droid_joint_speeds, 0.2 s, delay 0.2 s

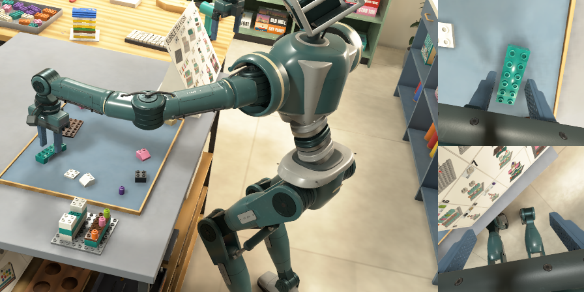R joints 116 26 -91 98 -66 97 -106, 411 -67 249, 0 0 -100, 0 -100 0, 110. L joints 71 71 -68 52 -97 90 -95, 440 635 45, -1 0 -100, 97 26 -1, 44. Torso joints 316. Base. Camera -687 1328 979, 49 -66 -57, -74 -66 13

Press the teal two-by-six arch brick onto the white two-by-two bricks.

[0.00, 0.00, 0.00, 0.00, 0.00, 0.00, 0.00, 0.00, -0.04, -0.01, -0.01, -0.02, 0.01, -0.04, -0.01, 0.60, 0.000, 0.000, 0.000, 0.00]
